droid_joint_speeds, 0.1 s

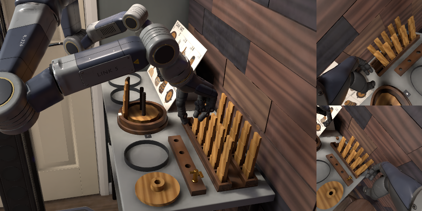R joints 102 57 -85 110 71 -69 -18, 398 -371 274, 0 0 -100, 94 34 0, 26, tips 15 26 124, 24 67 125, 6 67 125, -10 40 66, -21 39 59. L joints 3 15 -44 105 -7 -82 29, 436 -1 204, 0 -1 -100, -98 21 0, 24, tips 15 -27 125, 24 -66 125, 7 -66 126, -10 -40 66, -21 -39 60. Torso joints 789. Base. Camera 149 -1027 703, 21 84 -50, 97 -23 3

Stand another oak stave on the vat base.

[0.00, 0.00, 0.00, 0.01, 0.00, 0.00, 0.00, 0.73, 0.000, 0.000, 0.000, 0.000, 0.000, 0.000, 0.000, 0.000, 0.000, 0.000, 0.000, 0.000, 0.000, 0.000, 0.000, -0.59, 0.82, 0.13, -0.97, 0.13, 0.02, 0.79, 0.75, 0.000, 0.000, 0.000, 0.000, 0.000, 0.000, 0.000, 0.000, 0.000, 0.000, 0.000, 0.000, 0.000, 0.000, 0.000, 0.000, 0.000, 0.000, 0.00]
